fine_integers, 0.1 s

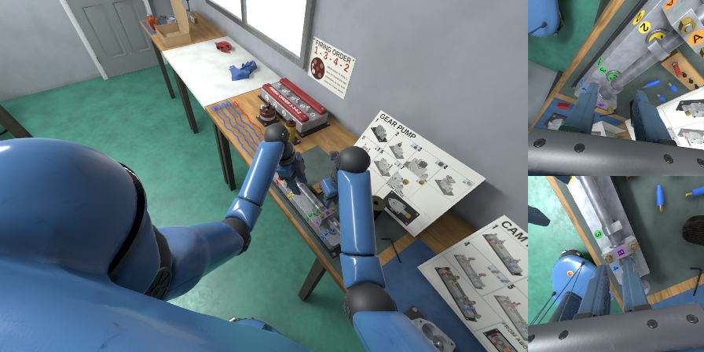R 562 64 202, 11 6 -99, 73 -68 4, 20. L 586 185 171, 6 -43 -90, 100 2 6, 46. Base. Camera 95 39 846, 54 32 -78, 51 -86 0
56211,6404,20150,-28627,-12599,-1984,1972,58621,18503,17123,19400,19607,-3833,4558,0,0,0

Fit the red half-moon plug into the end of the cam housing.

56272,6316,20611,-28650,-12459,-2250,1972,55980,15751,16609,15715,22019,-6219,5058,6,12,3
